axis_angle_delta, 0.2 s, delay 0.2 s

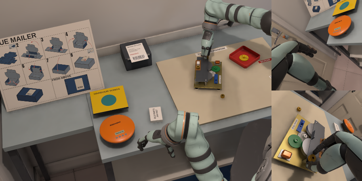R 408 -514 67, 0 0 -100, 7 100 0, 11, tips 12 22 105, 13 56 105, 5 36 62. L 391 102 194, 0 0 -100, -100 0 0, 81, tips 13 10 103, 18 -89 104, 3 -89 105. Base. Camera 84 775 1222, 33 -62 -71, -92 -39 -8

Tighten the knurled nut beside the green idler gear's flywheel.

right position: 0.0 0.0 0.0; rotation: 0.06 0.11 -0.99 0.9; gripper: 0.2; thumb: 0.0 0.5 0.0; index: 0.0 -0.8 0.0; middle: 0.0 0.0 0.0
left position: 0.0 0.0 0.0; rotation: -0.83 -0.56 0.02 0.1
base: 0.0 0.0 0.0
